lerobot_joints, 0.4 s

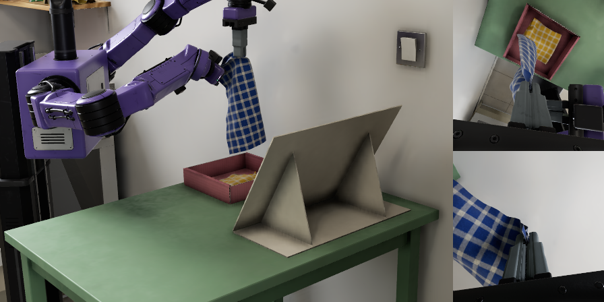R joints 99 55 96 118 -43 -33 16, 474 9 312, 22 93 -28, -76 34 55, 6. L joints 130 -9 66 32 12 -142 -114, 538 -11 368, -3 1 -100, -51 -86 0, 2. Torso joints 664. Base. Camera 656 -2018 685, -8 96 -28, 100 7 -3
{"right_j1.pos": 99.4, "right_j2.pos": 55.3, "right_j3.pos": 95.6, "right_j4.pos": 117.8, "right_j5.pos": -43.2, "right_j6.pos": -33.3, "right_j7.pos": 15.5, "right_grip.pos": 6, "left_j1.pos": 129.9, "left_j2.pos": -9.2, "left_j3.pos": 65.9, "left_j4.pos": 32.4, "left_j5.pos": 12.1, "left_j6.pos": -142.1, "left_j7.pos": -114.3, "left_grip.pos": 3, "t1.pos": 663.6, "forward.pos": 0.0, "left.pos": 0.0, "turn_left.pos": 0.0}

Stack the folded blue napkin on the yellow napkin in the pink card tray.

{"right_j1.pos": 106.9, "right_j2.pos": 54.7, "right_j3.pos": 92.0, "right_j4.pos": 117.6, "right_j5.pos": -44.3, "right_j6.pos": -39.8, "right_j7.pos": 24.2, "right_grip.pos": 0, "left_j1.pos": 131.1, "left_j2.pos": -8.1, "left_j3.pos": 63.8, "left_j4.pos": 34.8, "left_j5.pos": 12.6, "left_j6.pos": -139.5, "left_j7.pos": -108.2, "left_grip.pos": 0, "t1.pos": 663.6, "forward.pos": 0.0, "left.pos": 0.0, "turn_left.pos": 0.0}
